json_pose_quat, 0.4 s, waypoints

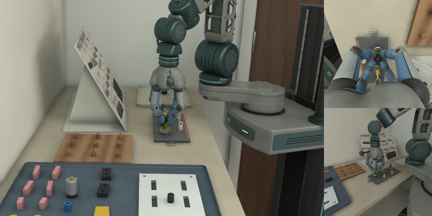R 424 33 69, 0 -1 -100, 47 -88 1, 18, tips 0 -19 156, 19 0 156, 0 19 156, -18 0 157. Base. Camera 872 1170 504, -34 -89 -32, -94 34 4
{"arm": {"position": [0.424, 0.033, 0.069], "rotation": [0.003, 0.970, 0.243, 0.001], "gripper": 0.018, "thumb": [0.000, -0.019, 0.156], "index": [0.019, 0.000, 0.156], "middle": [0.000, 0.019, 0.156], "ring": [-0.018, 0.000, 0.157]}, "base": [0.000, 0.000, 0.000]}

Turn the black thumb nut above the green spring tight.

{"arm": {"position": [0.424, 0.033, 0.073], "rotation": [0.003, 0.971, 0.241, 0.001], "gripper": 0.034, "thumb": [0.000, -0.028, 0.157], "index": [0.028, 0.000, 0.157], "middle": [0.000, 0.029, 0.157], "ring": [-0.028, 0.000, 0.157]}}
